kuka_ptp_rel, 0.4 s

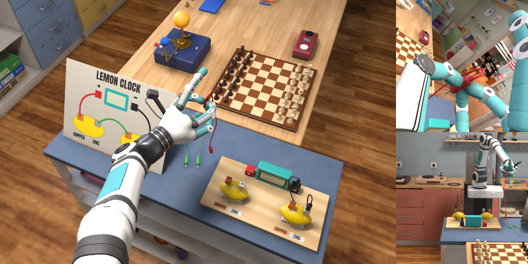R joints -29 7 118 63 -57 50, 677 133 379, 95 -33 0, -32 -94 -11, 9, tips 0 -12 132, 90 -29 145, 7 10 133, -7 10 133, -89 -29 145. Torso joints 549. Base. Camera 140 -90 1008, 55 26 -79, 42 -91 0

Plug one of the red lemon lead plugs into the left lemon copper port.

PTP_REL {A1 0.16, A2 -0.01, A3 -0.02, A4 -0.06, A5 0.18, A6 0.05}
GRIP(0.0)
SET_base({forward -79.5, left 40.8, turn_left 0.00})
